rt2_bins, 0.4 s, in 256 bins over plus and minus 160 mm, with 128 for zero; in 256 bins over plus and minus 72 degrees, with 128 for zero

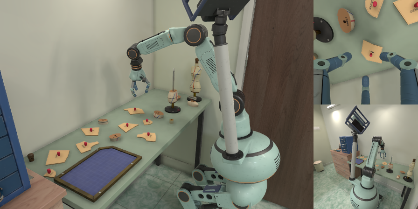R 518 54 156, 6 -18 -98, 84 53 -5, 69, tips 0 -43 146, 37 21 147, -37 21 147. Base. Camera -317 1100 631, 52 -76 -39, -83 -56 0

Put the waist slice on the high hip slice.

0 170 207 108 139 129 125 131 128 128 128 128 128 128 128 128 128 128 128 128
